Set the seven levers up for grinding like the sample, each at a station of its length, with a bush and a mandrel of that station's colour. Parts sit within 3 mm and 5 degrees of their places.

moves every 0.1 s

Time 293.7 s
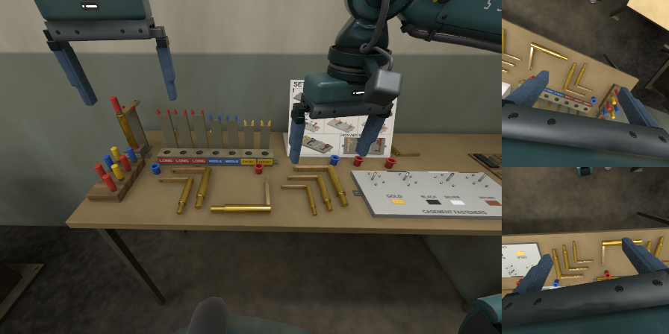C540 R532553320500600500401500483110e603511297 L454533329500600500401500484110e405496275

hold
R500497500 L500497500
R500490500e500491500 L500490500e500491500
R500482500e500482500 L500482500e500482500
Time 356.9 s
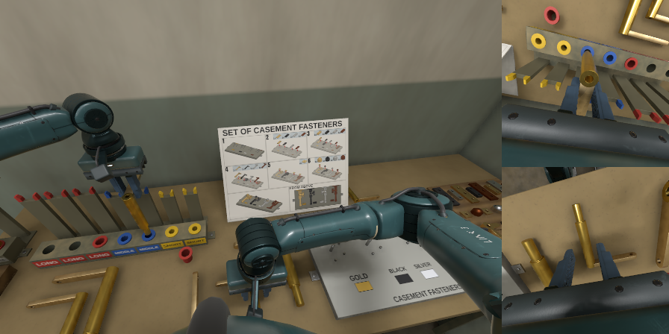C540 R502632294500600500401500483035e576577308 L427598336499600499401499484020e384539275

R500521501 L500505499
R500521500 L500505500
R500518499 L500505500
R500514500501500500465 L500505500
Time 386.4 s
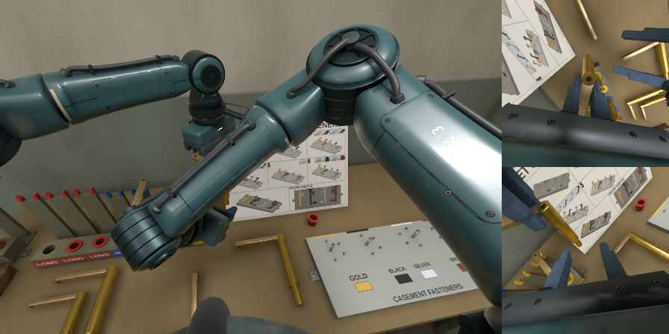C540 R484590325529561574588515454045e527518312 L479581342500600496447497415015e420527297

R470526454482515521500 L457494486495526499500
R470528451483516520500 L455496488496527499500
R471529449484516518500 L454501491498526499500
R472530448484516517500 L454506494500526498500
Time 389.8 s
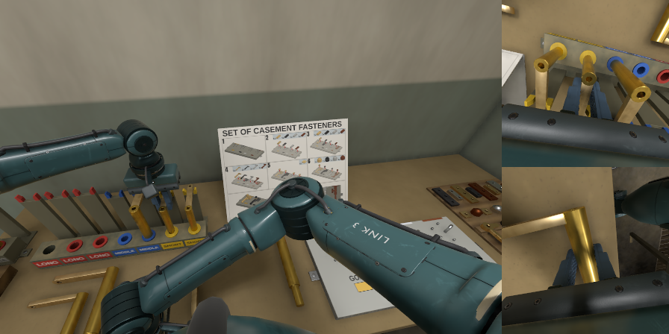C540 R455642273500600500518500402028e520569306 L442612339499600499401499484015e393544284

R500500500 L500510499500500500515
R500497500 L500507499
R500492500
R500481501501499500500
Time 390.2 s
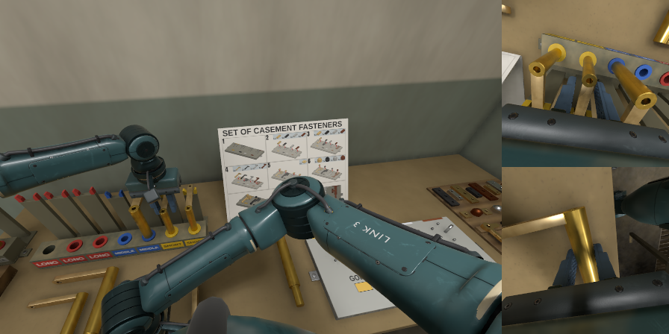C540 R456641273500600499518499402028e521569306 L442614338499600499401499484030e393546283

R499469503503498500500
R500455511508496498500
R503450521512493495500 L500499500
R508456534515490491500 L500496500
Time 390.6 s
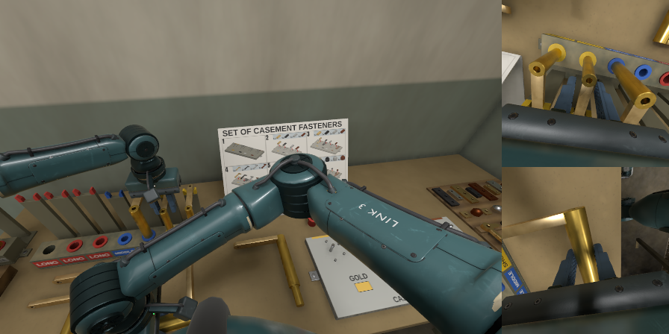C540 R457624280505599512526510404028e519558309 L442614338499600499401499484030e393546283

R515465543517488489500 L500491500
R524472544518488487500e502465506 L500482500
R532476540518489486500e504468505 L502473500500499500510
R539478533517489484500e508471506 L509460501500493499500
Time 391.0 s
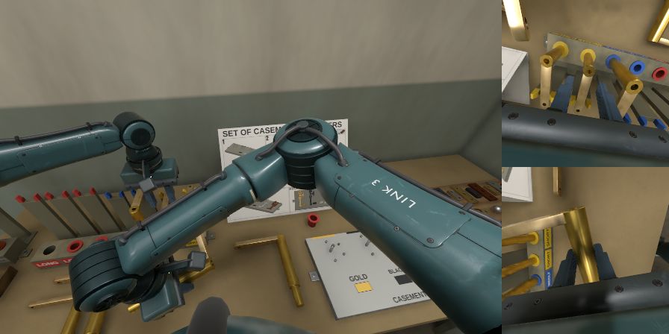C540 R468614298520590538547526415028e520545311 L443605339500600499402499482040e393543283

R544479528516488483500e511473505 L518450502499487497500e503489504
R547479524515488483500e513475506 L531447504498481496500e517475511
R547478521514489482500e507467500 L542448506498477495500
R547477520514489481500e503461496 L551450508498476495500
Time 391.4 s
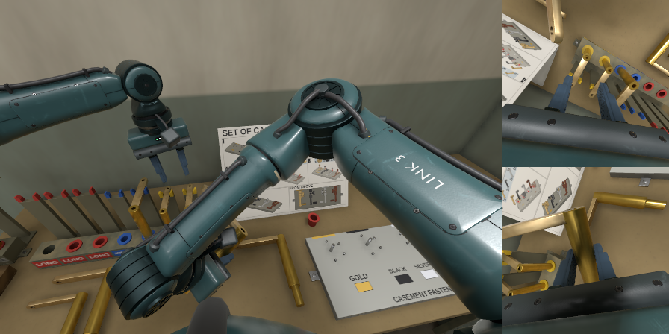C540 R488605308533573560568526431028e524532313 L457582341506600498411505454040e399532288

R544475519514489481500e503466495 L553455507497477496500
R540474520514489480500e503472495 L553455508496477497500
R535473522514489480500e500477493 L551453508496477497500
R527470524515489479500e497478492 L543447509496477497500
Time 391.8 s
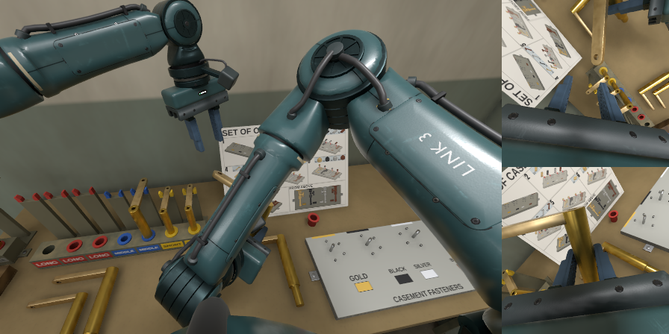C540 R504595317539548579585514449028e526520311 L480562345512599495433504426040e418522295

R519467526515490479500e494478489 L533442509496477497500
R509464529515491479500 L521445508497479498500
R500462534514492480500 L512454507497483499500
R491459538513493482500 L506474505497487499500
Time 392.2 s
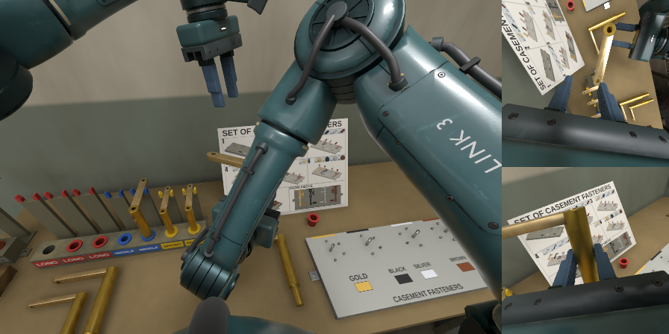C540 R507580331538518591593495462028e523510306 L488540349515599494457501410040e436511295

R486458539512494485500e497482488 L504494503498491499500
R483462536510496489500e500486492 L502505501500495499500
R484467530508498492500e499489493 L501508500
R488476521505499495500e499492494 L500506499
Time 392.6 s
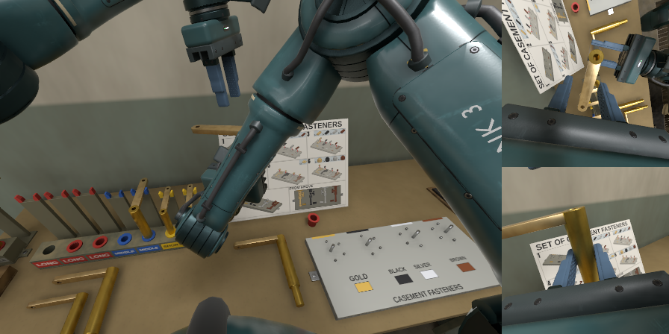C540 R501566345535501594592483465028e523503302 L489542349517598494463501407040e437511295

R492484513503500498500e499495496
R497491506e500498498
R499495502e500499499
Re499500499
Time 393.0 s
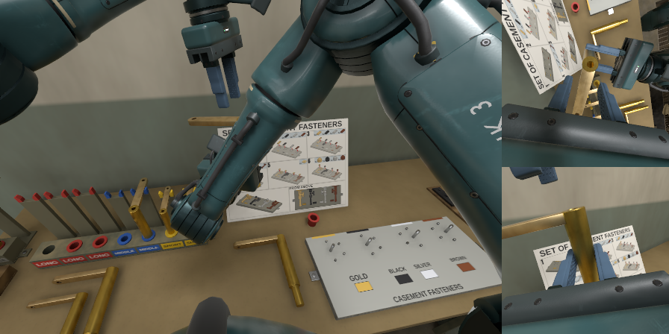C540 R499563348535500594592482465028e523502301 L489542349517598494463501407040e437512295

hold
R500498499502500501500
hold
B500501501
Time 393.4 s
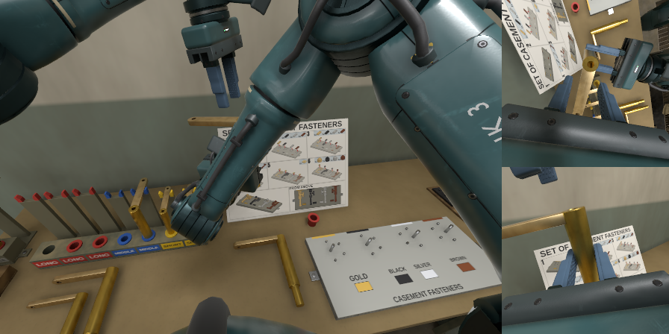C540 R499563348535499594592483465028e522502301 L489542349517598494463501407040e437511295

B501504505
B502510511
B504516517
B505521522
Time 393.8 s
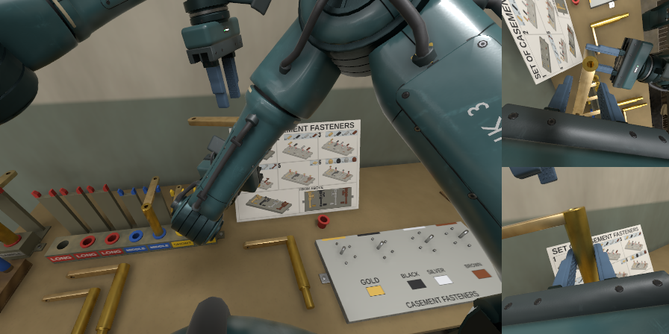C540 R499563348535499594592483465028e524502301 L489542349516598494463501407040e438511296

B506525526
B506529530
B507532534
B508534537
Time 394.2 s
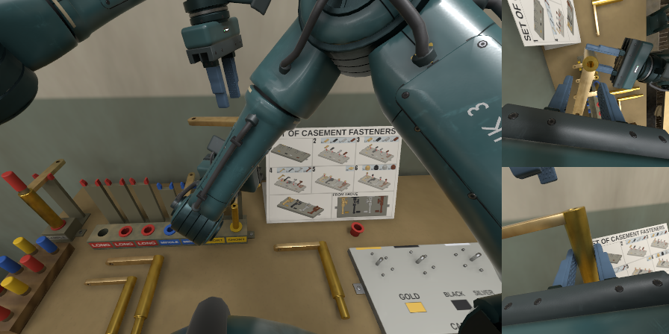C540 R499563348535499594592483465028e525502300 L489542349516598494463501407040e439511296

B508536539
B508536539
B507536539
B507536538
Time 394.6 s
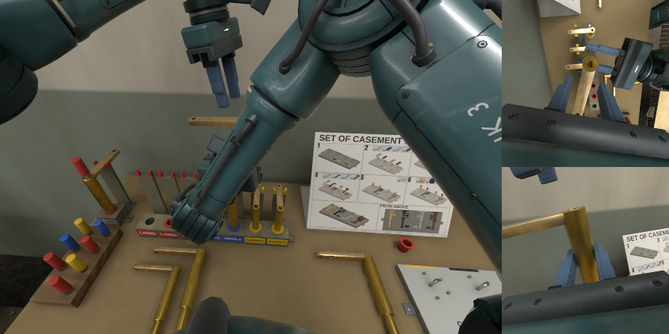C540 R499563348535499594592483465028e525502300 L489542349517598494463501407040e440511296

B507535536
B507532534
B507529531
B506525527
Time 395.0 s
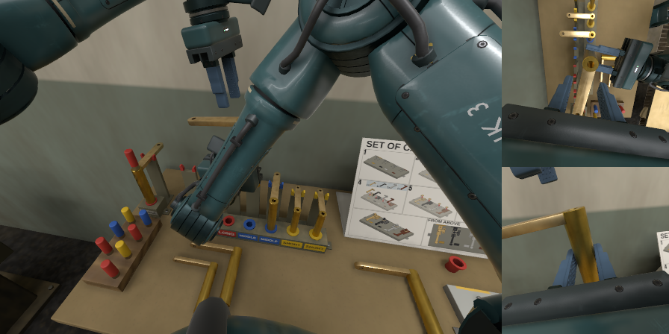C540 R499563348535499594592483465028e525502301 L489542349517598494463501407040e439512296

B505520522
B504515517
B502511511
B501506506
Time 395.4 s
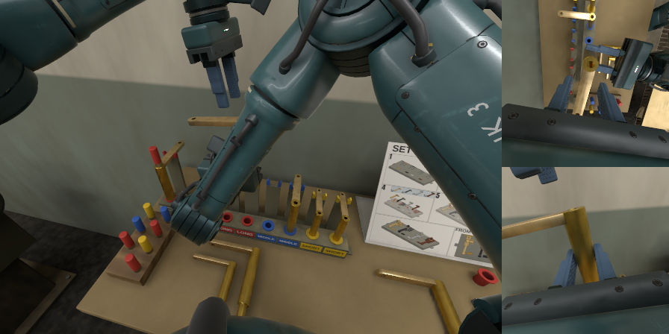C540 R499563348535499594592483465028e523502301 L489542349517598494463501407040e437511295

hold
hold
hold
hold
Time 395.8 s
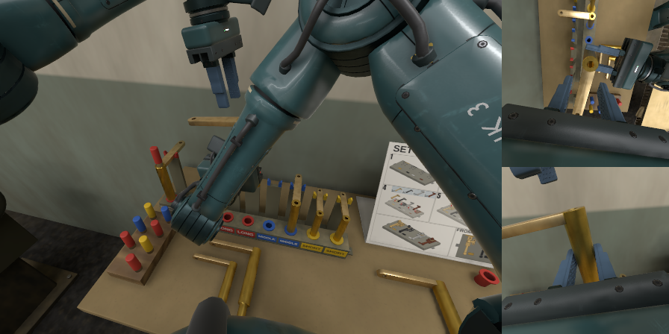C540 R499563348535499594592483465028e522502301 L489542349517598494463501407040e436512295

hold
R500498499 L500503498501499499500
L502507496
L502512496501499498500
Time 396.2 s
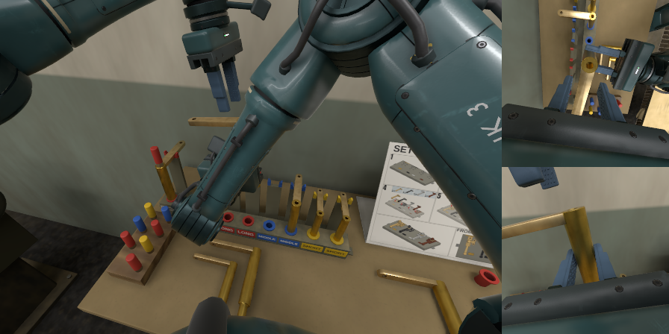C540 R499563348535499594592483465028e522502301 L490544348518598495464502407040e434512295

L503517496502499498500
L504520497
L504520498500500500500
L503517499
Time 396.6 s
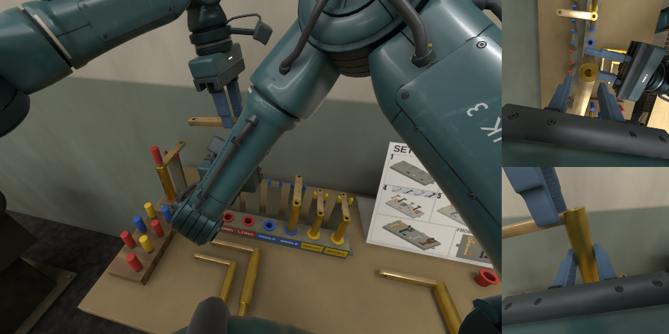C540 R499563348535499594592483465028e522502301 L491552347519598497464504407040e430517296

L503514499500500500460
L501508499
L500503499
hold
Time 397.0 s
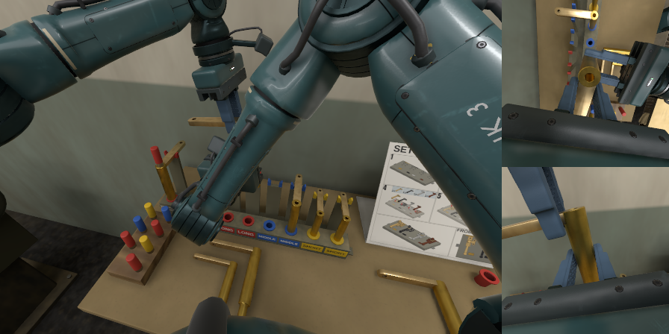C540 R499563348535499594592483465028e522502301 L492556347519598497464504407024e429519297

hold
hold
hold
R500499499500500500515
hold
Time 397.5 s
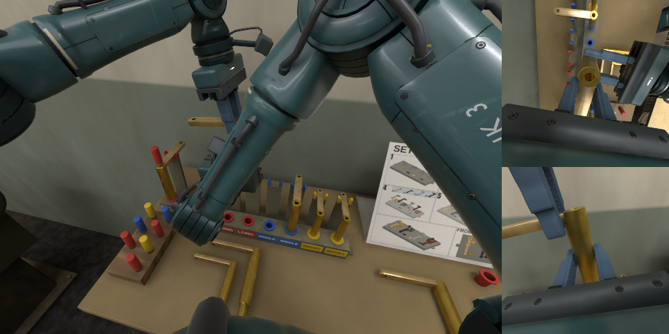C540 R499563348535499594592483465028e522502301 L492556347519598496464503407024e430519297

L501499500
hold
R499501497
R498501493
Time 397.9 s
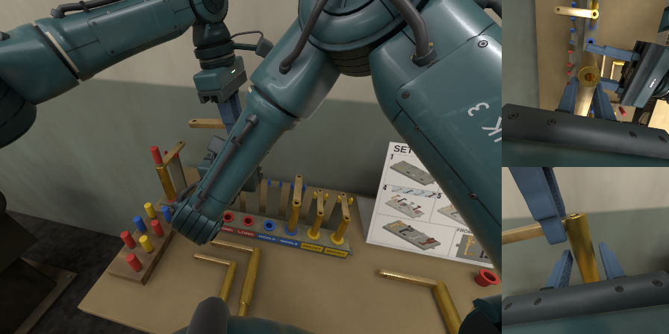C540 R499563348535499594592483465043e522502301 L492557347518598497464503407024e430519297

R495501487
R493500479
R492500474499501504500 L500496499500502500500
R494500472498501510500 L500499499501504500500
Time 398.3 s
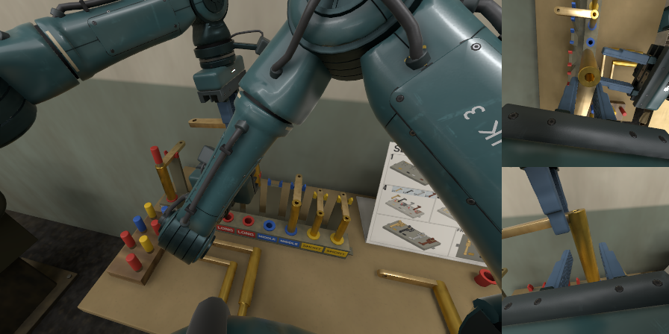C540 R497563340535500593592485465043e520502300 L492557347518598496463503407024e430519297

R503501475497503517511e508497503 L501502499502509500500
R517502480496506526500e517486500 L502505499502516501500
R528502485496509532500e524473493 L503507499502521502500
R536502489495512533500e532468490 L504510499503525502500
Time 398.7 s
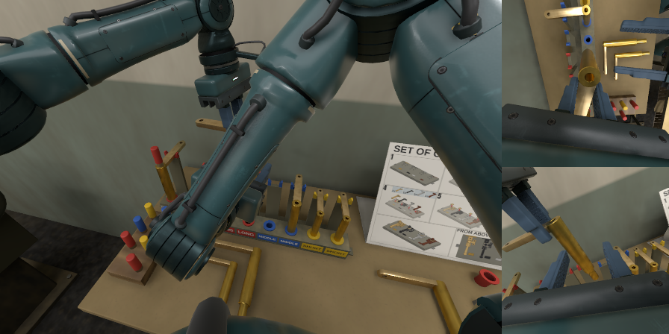C540 R503564331539519590589515458054e526496299 L493560347515599496444505417024e432521298

R541502491495515533500e545476498 L504512499504527502500
R543502493496517533500e558486506 L505515500503528502500
R545503496496519531500e566493507 L506517501503528502500
R546503497497520530500 L506518502503527502500
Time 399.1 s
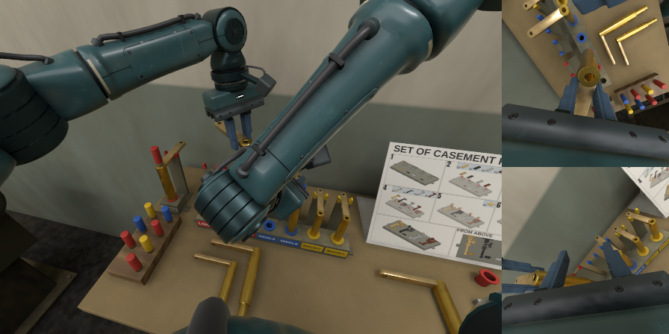C540 R521565328544545578560550437054e550489300 L495568348510599495415506448024e435525299

R546502497498521529500 L506518502503527502500
R546503498498522528500e579513495 L506518501503528502500e508506502
R548504500498523527500 L504516501504528503500e506504501
R549504500499524525500 L503515500504527503500e505505502
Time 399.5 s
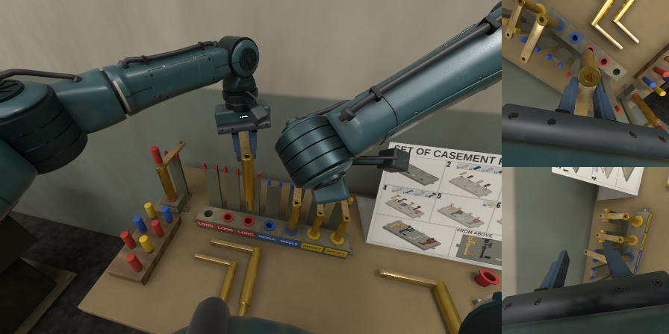C540 R541567328542567562512563423054e584493297 L497578349504600497401504488024e438529300

R549504499499524523500 L502514500503526503500e504506501
R549506498499524523500e571542466 L500515500502523503500
R550508497499524522500e567555462 L500515500502516502500
R552509496498525520500e558562458 L500513499501508501500
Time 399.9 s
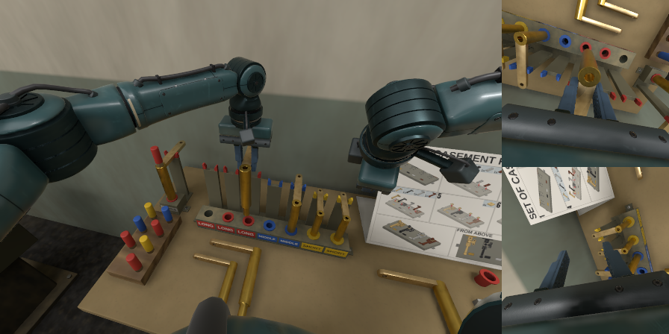C540 R563570328535582546462557427054e615511282 L497586349500600501402500521024e439532301

R554510495498525519500e546564453 L499507499500502500500
R555513493498524518500e535564449
R557515490498524517500
R559517488497524515500
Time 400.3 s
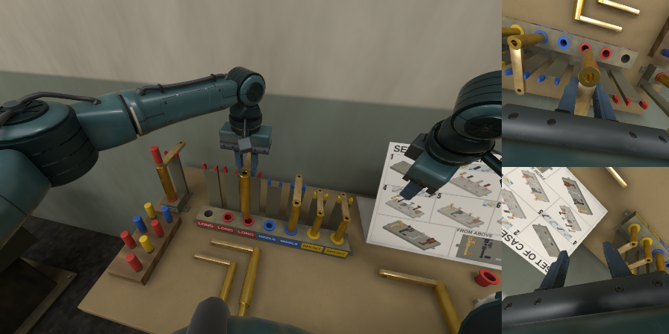C540 R583574326525591534429541443054e631539261 L497589349500600500403500523024e439534301

R560520486497523514500
R560522483496523513500
R559525481496522511500e497525460
R558528480495521510500
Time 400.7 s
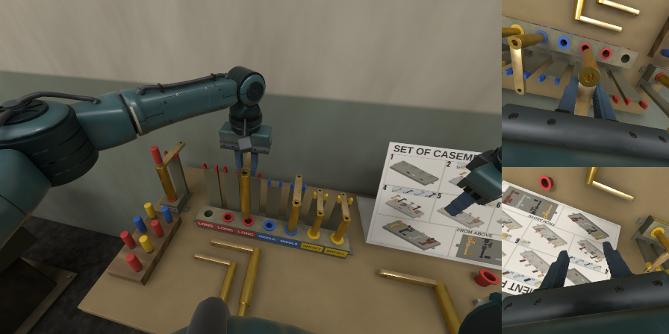C540 R612585319513597520405518474054e631556241 L497589349500600500403500523024e438534301

R557531480495520509500
R555535480495519508500
R550541480494519506500e496509487
R545547481493519505500e497508493
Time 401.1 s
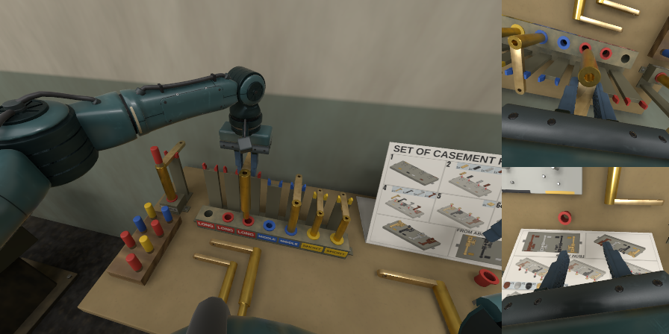C540 R636601310504600509400504502054e630561231 L497589349500600500403500523024e439534301

R535550485494517504500e498505498
R522549489495513503500e500502503
R511540494496509501500e501500506
R504527498498504500500e501500505
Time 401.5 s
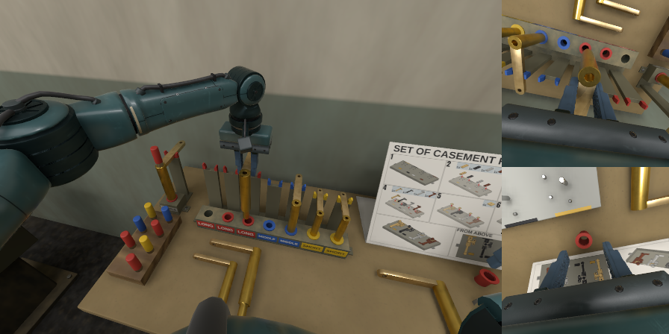C540 R646621305500600500402500522054e629562231 L497589349500600500403500523024e438534301

R501514500e500501502
R500506499
R500501499
hold
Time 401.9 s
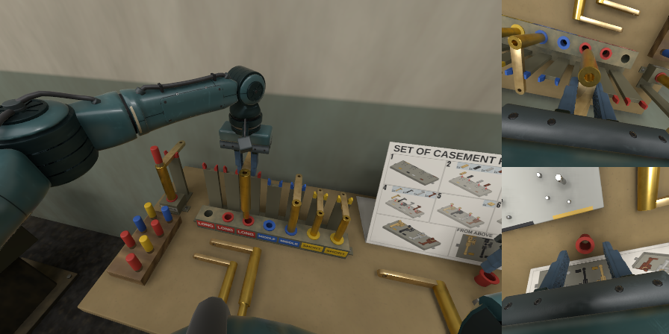C540 R647625305500600500403500523054e629562232 L497589349500600500403500523024e439534301

R500499500
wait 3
R500499499
hold
R500499499500501500500
hold
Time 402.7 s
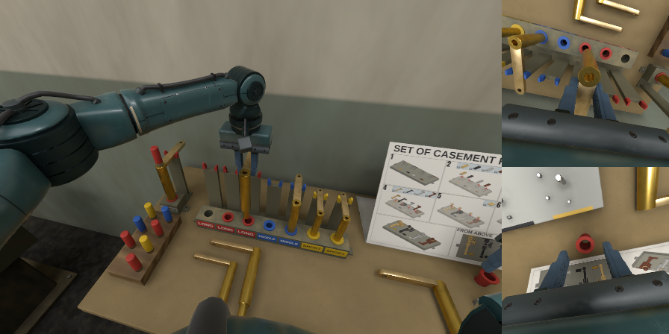C540 R647625305500600500403500524054e629562232 L497589349500600500403500523024e439534301

R500500500 L501496499
R501502501 L503496498499500500500
R502506502 L504495498498500500500
R502513502501499500500 L504495498
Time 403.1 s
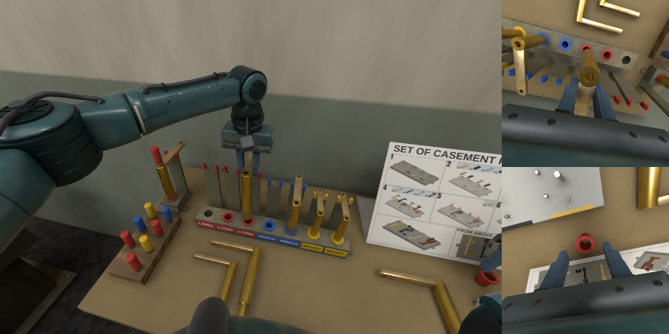C540 R647627306500600500403500523054e629562233 L498589348500600498403500523024e440534301

R502519502 L504495498499501501500
R501519501 L502498499
R500515500500500500460 L500502500
R500509500500500500460 L499504499
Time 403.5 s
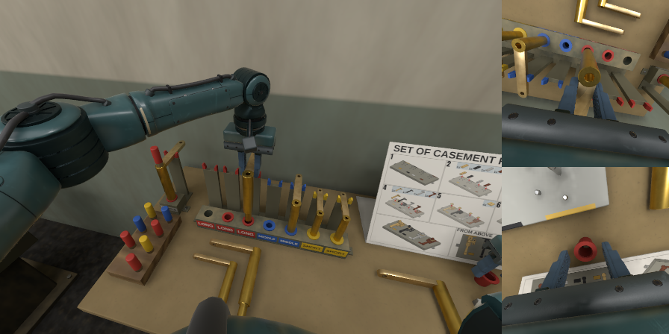C540 R648634306500600500403500523052e630562235 L499590348499600498403500524024e441534301

R500504500500500500460 L500503499
R500501499501500500460 L500504499
R500500499501500500464 L500504499
L500501499
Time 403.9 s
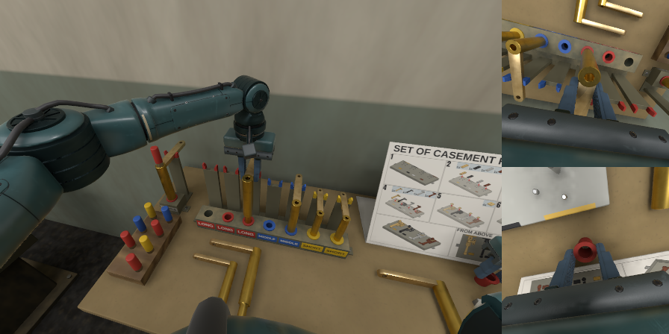C540 R648635306500600501403500523035e630562235 L499593348499600498403500524024e441536301

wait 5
R500501499
hold
hold
R500497499e499503499 L500502500
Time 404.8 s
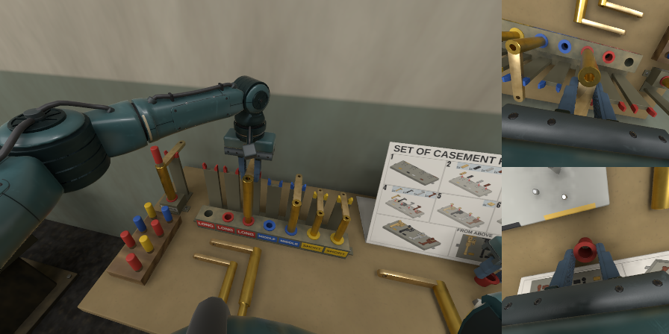C540 R648635306500600500403500523035e630562235 L499594348499600498403500524024e441536301

R500492499e499503498 L500507499
R500484500e500500498 L499511499
R497478500e501497499 L499511499
R485475504499501500500e501496500 L499510499
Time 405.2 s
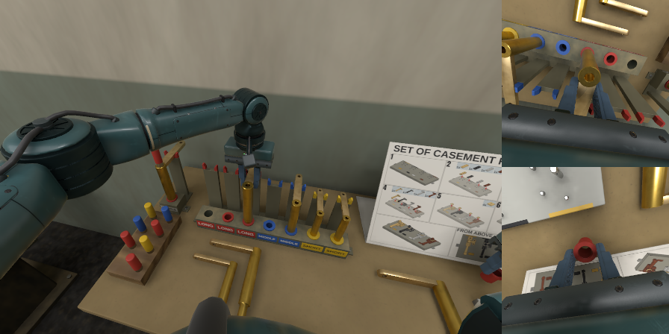C540 R646627306500600500403500523035e629562233 L499600348499600498403500524024e441539301

R471475508e501497502 L500507499500500500514
R456474513500502499500e503492506 L500502499
R445474515499503499500e507478513
R439477516499504499500e509466522
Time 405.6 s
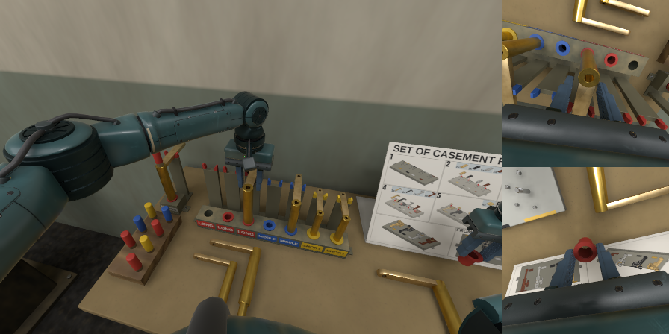C540 R626616312502600499404502527035e631557236 L499601348499600498403500524038e441540302

R436480516499505500500e506469530
R435481516499506500500e503474536
R436480516499507500500
R436480515499507500500 L499497500
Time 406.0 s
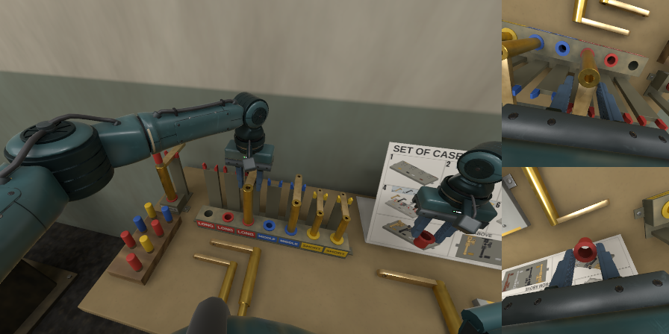C540 R598608319503600497407504535035e632545252 L499601348499600498403500524038e441540302

R437479515499507500500 L499491500
R437478513499507500500 L500482500
R437478512500508500500e479474553 L500475498500499499503
R437477511500508500500e474472552 L496474493501499497500
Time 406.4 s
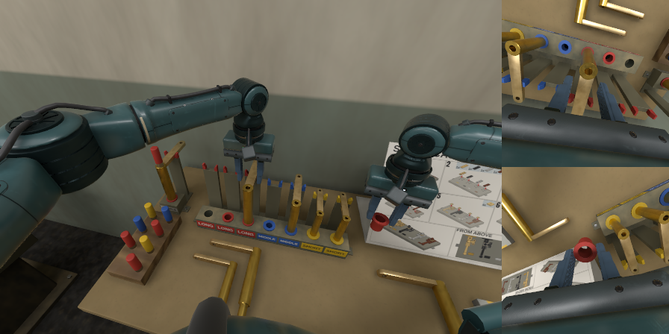C540 R571599324504600496411506545035e626535274 L499593347501600498403501523041e440537301

R437476511500508500500e467471551 L490478486502498495500
R436476510500509500500 L484487475503496491500
R437476510500509500500 L480498464504494487500e438502487
R436478510500509500500 L479510455504494485500
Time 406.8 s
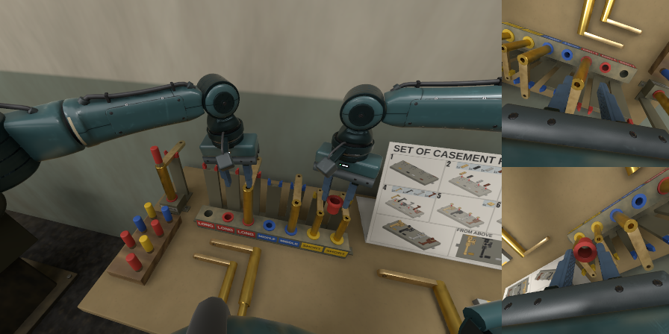C540 R544588328505600495418506556035e610523295 L491589335515599505402514517041e420535298

R436480511501509500500 L482520450504494485500
R435484512501508501500e446482532 L489533448503495489500
R435488513501507501500e443486528 L495543448
R435494515502507501500e441492524 L497550452498503506500
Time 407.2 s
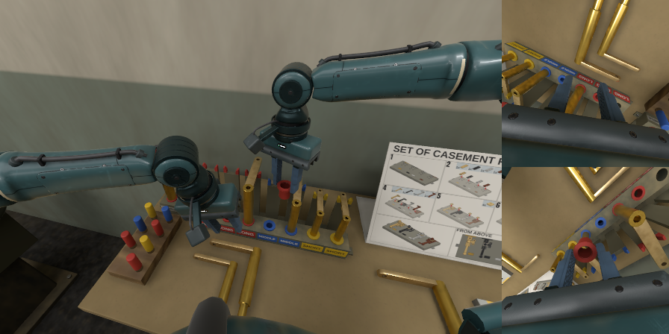C540 R515582333504600496425506566035e587516310 L487604313526596510404525513041e400544289

R435501517502507501500e440499520 L496553459495507515500
R436509519502506502500e440505516 L494549473494508519500
R438516521502505502500e439513513 L491542486494507519500
R441525522502504502500e440520509 L494530494496505512500
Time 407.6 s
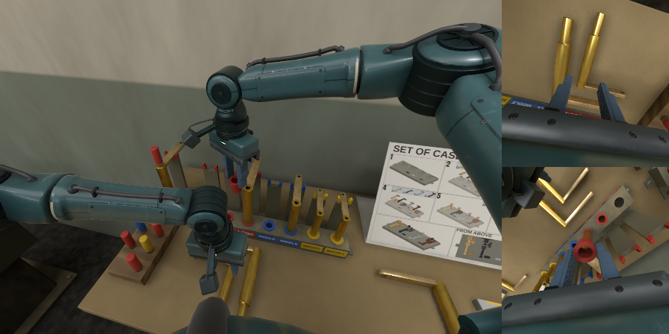C540 R487587341502600497431503572035e559518317 L484624303501600500403501522041e410550294

R446534522502503502500e441526505 L498519498
R454544520 L499509500
R462551517502500501500
R476553512
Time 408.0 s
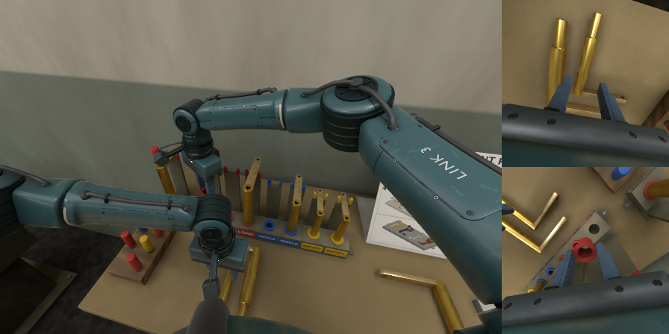C540 R469603347500600498433502574035e536532317 L484627303500600500403500523041e412552294

R488549508
R497537505
R500524502
R501511501501500500500
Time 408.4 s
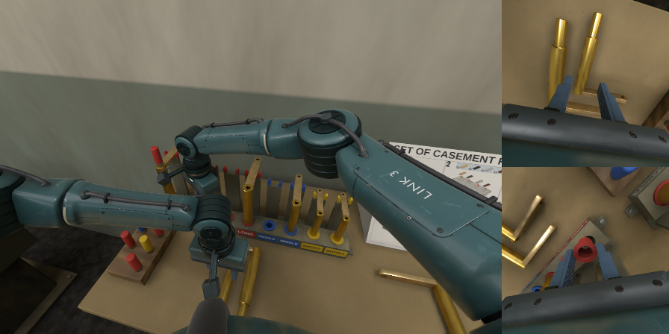C540 R466620349500600499433501574035e530543316 L484627303500600500403500523041e412552294

hold
R501500501
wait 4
R501500501
hold
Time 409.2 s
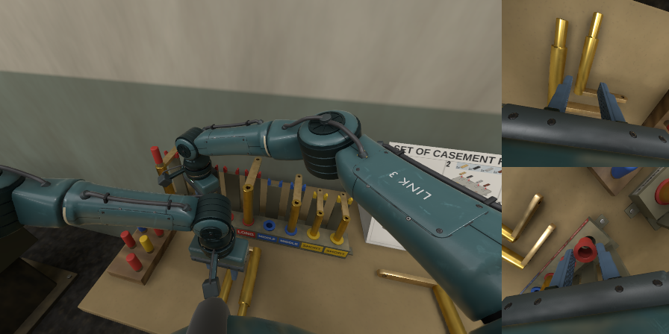C540 R466620349500600500433500574035e530544316 L484627303500600500403500523041e412552294

hold
hold
R500501502 L501506499
R500503505501500501500 L502513498501501500500
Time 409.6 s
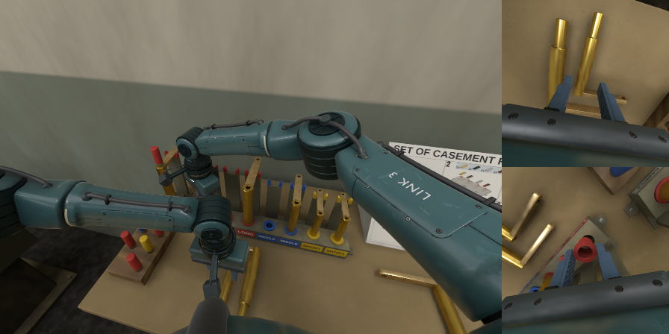C540 R466620350500600500433500574035e530544316 L484629303500600500403500523041e412553294

R500505505 L502519498
R500505503 L501523499
R500506501 L500523501
R500508500e497502499 L500522500
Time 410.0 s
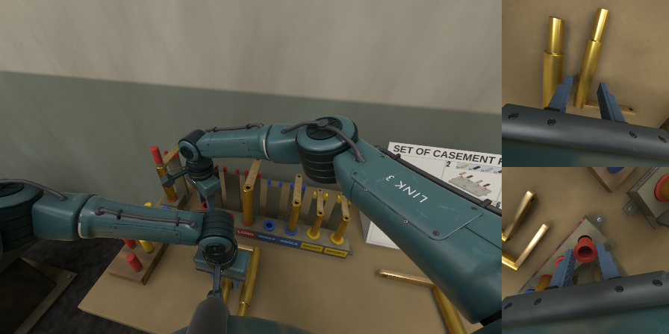C540 R466623351499600500433499574035e529546316 L485638302500600501403500524041e413558294

R500510500e497502498 L500518500
R499510500 L500513500500500500460
R500507500 L500507500
R500506500 L499504500
